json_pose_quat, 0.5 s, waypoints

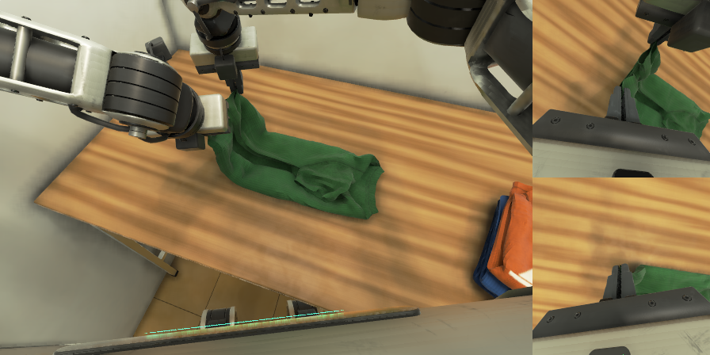R 552 11 919, 26 -10 -96, -6 -99 9, 4. L 433 67 921, 55 -12 -83, -7 -99 10, 4. Base. Head -6 57. Camera 109 -7 1250, 54 -5 -84, -10 -99 0
{"right": {"position": [0.552, 0.011, 0.919], "rotation": [0.049, 0.990, -0.026, 0.131], "gripper": 0.004}, "left": {"position": [0.433, 0.067, 0.921], "rotation": [0.056, 0.955, -0.021, 0.290], "gripper": 0.004}, "base": [0.000, 0.000, 0.000], "head": [-0.100, 1.001]}

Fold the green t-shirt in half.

{"right": {"position": [0.539, -0.018, 0.930], "rotation": [0.045, 0.991, -0.059, 0.116]}, "left": {"position": [0.420, 0.038, 0.932], "rotation": [0.055, 0.957, -0.050, 0.279], "gripper": 0.002}, "head": [-0.102, 1.000]}
